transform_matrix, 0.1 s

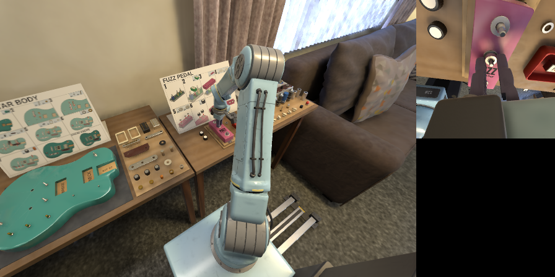R 517 -248 869, 1 1 -100, 42 -91 0, 15. Camera 8 142 1447, 58 -37 -73, -54 -84 0
matrix: 0.909 0.417 0.008 0.517 0.417 -0.909 0.007 -0.248 0.010 -0.003 -1.000 0.869; gripper: 0.015

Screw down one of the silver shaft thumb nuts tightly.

matrix: 0.996 -0.092 -0.008 0.519 -0.092 -0.996 0.009 -0.248 -0.009 -0.008 -1.000 0.868; gripper: 0.000
